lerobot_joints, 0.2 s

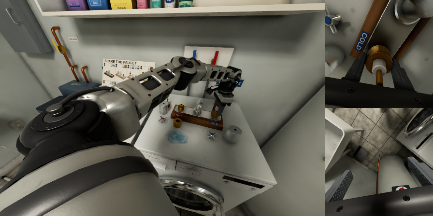R joints -12 133 39 93 -45 104 -151, 358 -310 420, 0 0 -100, 0 100 0, 110. L joints 93 22 -116 36 -68 78 152, 614 278 87, 0 0 -100, 64 77 0, 48. Torso joints 437. Base. Head 55 38. Camera 90 70 473, 46 64 -61, 82 -58 0
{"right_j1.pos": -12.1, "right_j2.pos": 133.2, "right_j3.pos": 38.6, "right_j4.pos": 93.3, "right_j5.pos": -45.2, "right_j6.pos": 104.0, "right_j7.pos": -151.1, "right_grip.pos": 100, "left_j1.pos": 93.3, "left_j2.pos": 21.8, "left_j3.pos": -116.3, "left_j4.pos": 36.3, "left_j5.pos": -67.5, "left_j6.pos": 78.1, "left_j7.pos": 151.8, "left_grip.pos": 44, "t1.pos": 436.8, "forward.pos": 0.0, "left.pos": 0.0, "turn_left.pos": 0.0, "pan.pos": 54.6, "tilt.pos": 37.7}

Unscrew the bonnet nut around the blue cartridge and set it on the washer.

{"right_j1.pos": -12.1, "right_j2.pos": 133.2, "right_j3.pos": 38.6, "right_j4.pos": 93.3, "right_j5.pos": -45.2, "right_j6.pos": 104.0, "right_j7.pos": -151.1, "right_grip.pos": 100, "left_j1.pos": 93.3, "left_j2.pos": 21.8, "left_j3.pos": -116.3, "left_j4.pos": 36.3, "left_j5.pos": -67.5, "left_j6.pos": 78.1, "left_j7.pos": 151.7, "left_grip.pos": 53, "t1.pos": 436.8, "forward.pos": -0.1, "left.pos": 0.0, "turn_left.pos": 0.0, "pan.pos": 54.6, "tilt.pos": 37.7}
